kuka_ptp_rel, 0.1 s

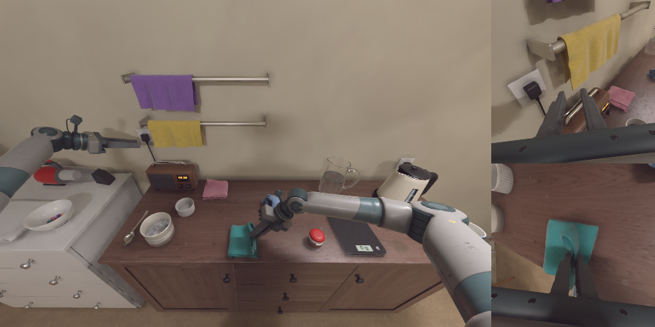R joints 66 39 -90 108 81 -50 65, 533 -34 155, 0 55 -83, 0 -83 -55, 10. L joints 70 57 -53 53 125 -61 -63, 817 512 438, 66 -62 -42, -68 -73 0, 30. Torso joints 751. Base. Head 0 35. Camera 144 2 801, 82 0 -58, 0 -100 0

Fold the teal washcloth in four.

R: PTP_REL {A1 -0.41, A2 0.35, A3 0.10, A4 -0.29, A5 0.40, A6 0.49, A7 -1.00}
R: GRIP(8.1)
